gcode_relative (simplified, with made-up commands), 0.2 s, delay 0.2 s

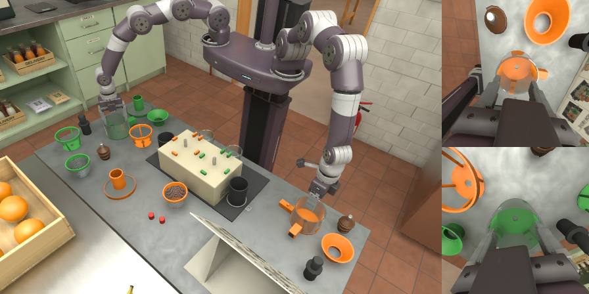R 501 -396 81, 0 0 -100, 91 -42 0, 82. L 299 520 131, 0 0 -100, 100 -2 0, 62. Base. Camera 964 642 903, -56 -47 -68, -67 74 4

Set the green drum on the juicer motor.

T1 G91 G1 X0.6 Y10.8 Z39.7 A0.0 B0.0 C-1.9 S90.0
